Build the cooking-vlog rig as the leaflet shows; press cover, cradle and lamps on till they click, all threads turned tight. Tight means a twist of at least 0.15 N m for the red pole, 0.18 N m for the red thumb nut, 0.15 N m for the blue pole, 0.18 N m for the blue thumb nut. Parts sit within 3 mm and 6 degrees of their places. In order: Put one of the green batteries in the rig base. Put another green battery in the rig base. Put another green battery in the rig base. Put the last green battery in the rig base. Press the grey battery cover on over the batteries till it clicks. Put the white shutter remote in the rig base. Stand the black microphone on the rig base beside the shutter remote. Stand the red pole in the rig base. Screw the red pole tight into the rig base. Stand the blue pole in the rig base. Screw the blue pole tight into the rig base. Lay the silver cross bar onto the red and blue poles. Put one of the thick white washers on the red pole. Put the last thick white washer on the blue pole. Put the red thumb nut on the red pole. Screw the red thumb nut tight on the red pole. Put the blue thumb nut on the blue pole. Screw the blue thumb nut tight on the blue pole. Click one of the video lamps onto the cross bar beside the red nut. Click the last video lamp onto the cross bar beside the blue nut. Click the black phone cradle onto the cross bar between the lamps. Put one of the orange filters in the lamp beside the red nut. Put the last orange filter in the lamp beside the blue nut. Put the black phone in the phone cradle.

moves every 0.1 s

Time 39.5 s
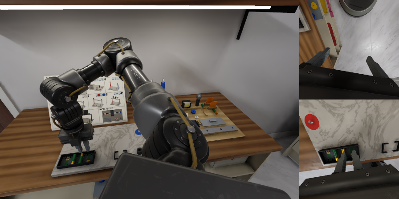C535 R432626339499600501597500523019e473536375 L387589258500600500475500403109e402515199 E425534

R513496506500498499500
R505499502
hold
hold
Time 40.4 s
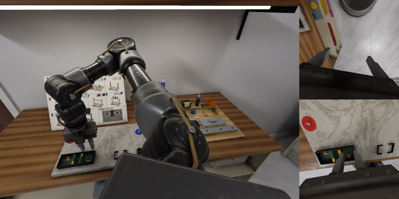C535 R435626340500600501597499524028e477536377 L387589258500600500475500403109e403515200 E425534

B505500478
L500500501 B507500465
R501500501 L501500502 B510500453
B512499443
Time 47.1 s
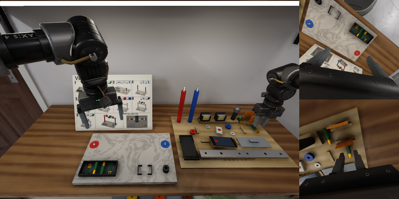C536 R645632378500600499600500496028e628546322 L460589339500600500407500464109e421515292 E479535

R499503499
R499508499
R500514500500499500500
R500518501501499500500e503512499
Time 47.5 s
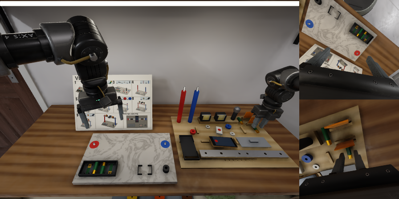C536 R645635378500600499600500497028e628548322 L460589339500600500407500464109e422515292 E479535

R500517500e502513499
R500513499e503511498
R500506500
hold
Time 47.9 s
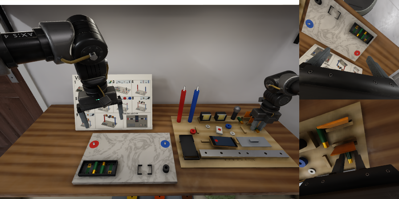C536 R645639378500600500600500497028e629551322 L460588339500600500407500464109e422515292 E479535

R499500500
hold
R500500499500500500472
hold
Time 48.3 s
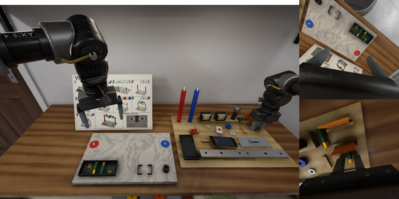C536 R644639378500600500600500497018e629551322 L460588339500600500407500464109e422515292 E479535

hold
hold
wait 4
R500491500
R497483500
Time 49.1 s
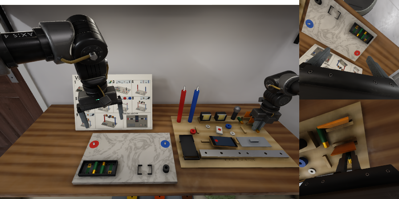C536 R645639378500600500600500497013e629551321 L460588339500600500407500464109e422515292 E479535

R482480498501501502500
R465483495502503504500
R451486493503504505500
R446488493503505506500
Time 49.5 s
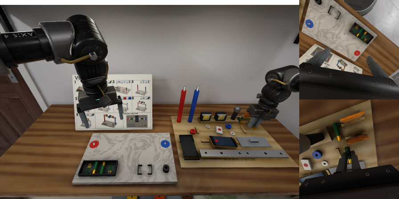C536 R634632377497600503600503494013e633549316 L460588339500600500407500464109e422515292 E479535

R442489493504505506500
R442489492503505506500
R442489491503505506500
R443488489502505505500
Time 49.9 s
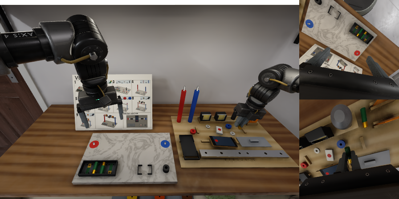C536 R615628374491599507599510489013e637550312 L460588339500600500407500464109e422515292 E479535

R444488487501505502500e497494504
R445488485499505500500e491489511
R445488484499506499500
R446488482498506498500e484484518
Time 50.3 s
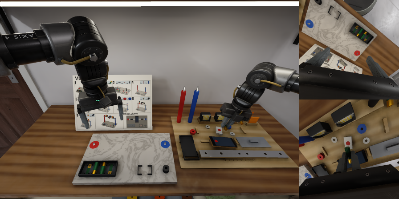C536 R591624368490599509597512481013e634547315 L460589339500600500407500464109e421515292 E479535

R447487482499506498500e480479520
R448486482499506498500
R447486483499506498500e470476525
R448487483498506498500e465473526
